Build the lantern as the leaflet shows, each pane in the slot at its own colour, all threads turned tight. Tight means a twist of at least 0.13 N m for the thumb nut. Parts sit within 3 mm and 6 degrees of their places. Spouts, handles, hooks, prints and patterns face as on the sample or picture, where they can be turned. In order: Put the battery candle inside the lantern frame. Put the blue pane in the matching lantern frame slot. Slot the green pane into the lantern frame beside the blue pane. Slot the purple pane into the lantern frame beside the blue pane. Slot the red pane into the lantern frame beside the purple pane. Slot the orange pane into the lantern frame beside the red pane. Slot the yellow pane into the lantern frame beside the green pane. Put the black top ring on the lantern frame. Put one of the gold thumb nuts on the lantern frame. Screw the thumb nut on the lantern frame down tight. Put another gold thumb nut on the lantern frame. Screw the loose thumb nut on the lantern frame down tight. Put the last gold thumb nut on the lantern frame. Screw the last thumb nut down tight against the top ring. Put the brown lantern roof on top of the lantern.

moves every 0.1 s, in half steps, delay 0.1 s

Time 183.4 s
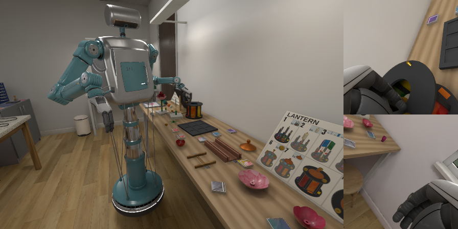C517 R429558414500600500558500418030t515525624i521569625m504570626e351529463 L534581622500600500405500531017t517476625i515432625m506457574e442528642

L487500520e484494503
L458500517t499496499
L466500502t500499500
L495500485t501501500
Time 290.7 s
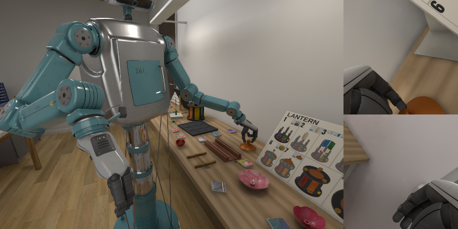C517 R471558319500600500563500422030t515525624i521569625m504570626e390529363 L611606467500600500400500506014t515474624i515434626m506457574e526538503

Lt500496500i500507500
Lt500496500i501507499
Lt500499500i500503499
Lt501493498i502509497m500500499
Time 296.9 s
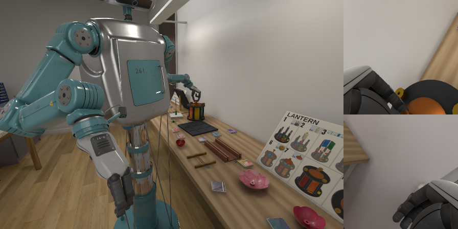C517 R471558319500600500563500422030t515525624i521569625m504570626e390529364 L553575605500600500400500505006t516470624i516441626m506455563e479517560

L500504500t501489497i502510497
Lt500499500i500501500
Lt500501500i500499500
L498502500t500501500i500499500
Lt500502500i500498500
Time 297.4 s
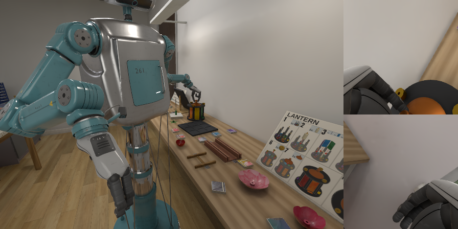C517 R471558319500600500563500422030t515525624i521569625m504570626e390529364 L553575605500600500400500505009t515471624i516440626m506455563e479517560

L500494500t500502500i499498500
L500474498t500508500i499490499m500500502
L501450496t500512500i500486499m500501507
L506428477500502500500t500513500i500484500m500500506
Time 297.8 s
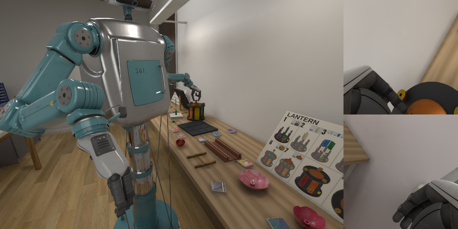C517 R471558319500600500563500422030t515525624i521569625m504570626e390529364 L553572605500600500400500505017t515477624i515434626m506455564e478516560

L512416451500504500500t500508500i500490500m500501507
L520426422498506500500t500503500m500500505e471494497
L526444400498508500500m500501504e485518484
L529454392498508500500e493524481
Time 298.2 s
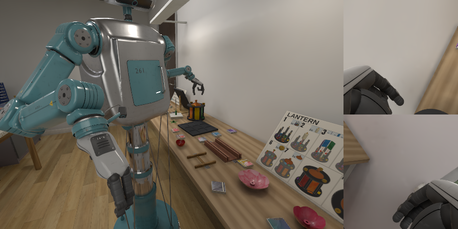C517 R471558319500600500563500422030t515525624i521569625m504570626e390529364 L556556593500600500400500508033t515486624i515421625m506456572e472513561

L531458392500508500500m500500501
L527470392500508500500m500500501
L525486403498508500500
L518510434
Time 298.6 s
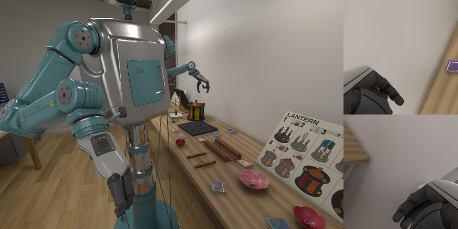C517 R471558319500600500563500422030t515525624i521569625m504570626e390529363 L562549570500600501401500514032t515486624i515421625m506457574e471517558

L509530470
L503526491
hold
L500502500
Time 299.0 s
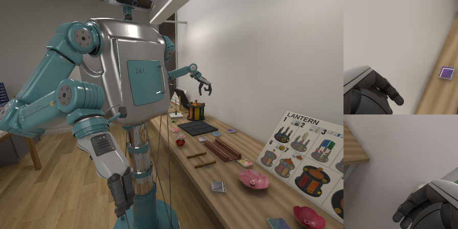C517 R471558319500600500563500422030t515525624i521569625m504570626e390529363 L564553564500600500401500515032t515486624i515421625m506457574e472519556

hold
hold
hold
hold
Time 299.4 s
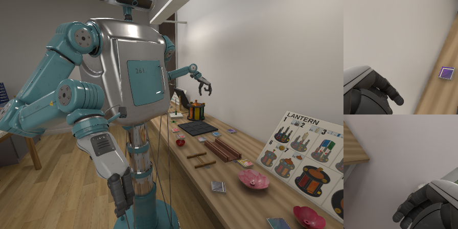C517 R471558319500600500563500422030t515525624i521569625m504570626e390529363 L564553564500600500401500515032t515486624i515421625m506457574e472519556

hold
hold
hold
hold
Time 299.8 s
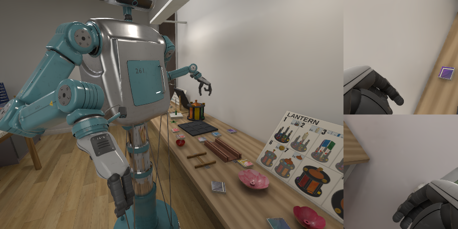C517 R471558319500600500563500422030t515525624i521569625m504570626e390529363 L564553564500600500401500515032t515486624i515421625m506457574e472519556

done
